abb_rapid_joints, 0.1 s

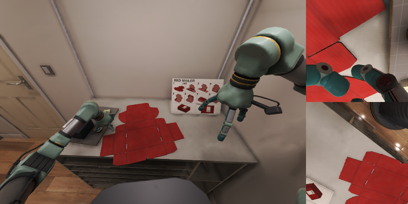R joints 104 60 -71 125 -122 144 105, 353 -284 342, 0 0 -100, 0 100 0, 142, tips 0 -82 147, 71 41 147, -71 41 147. L joints 48 35 -41 86 85 -103 -20, 607 248 52, 30 -17 -94, -8 98 -20, 9, tips 0 0 147, 17 -9 109, -17 -9 109. Torso joints 435. Base. Camera 112 -8 633, 79 -7 -61, -9 -100 0
T_ROB_R: MoveAbsJ [103.9,59.6,-70.5,125.2,-121.5,143.5,104.9], vmax, fine, tool0;
T_ROB_R: g_MoveTo 142.1;
T_ROB_R: Set_thumb [0.0,-81.8,146.7];
T_ROB_R: Set_index [70.7,40.8,146.7];
T_ROB_R: Set_middle [-70.7,40.8,146.7];
T_ROB_L: MoveAbsJ [48.3,34.8,-41.4,85.9,85.3,-103.2,-20.4], vmax, fine, tool0;
T_ROB_L: g_MoveTo 9.4;
T_ROB_L: Set_thumb [0.0,0.0,146.8];
T_ROB_L: Set_index [16.5,-9.2,108.5];
T_ROB_L: Set_middle [-16.7,-9.4,108.7];
Set_torso [435.0];
Set_base [0.0,0.0,0.0];

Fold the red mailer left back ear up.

T_ROB_R: MoveAbsJ [103.8,59.6,-70.5,125.3,-121.6,143.4,105.0], vmax, fine, tool0;
T_ROB_L: MoveAbsJ [48.0,34.6,-40.7,85.5,86.4,-104.7,-19.9], vmax, fine, tool0;
T_ROB_L: Set_thumb [0.0,0.5,147.2];
T_ROB_L: Set_index [16.4,-9.1,109.1];
T_ROB_L: Set_middle [-16.9,-9.5,109.1];
Set_torso [435.9];
Set_base [-0.1,0.1,0.0];
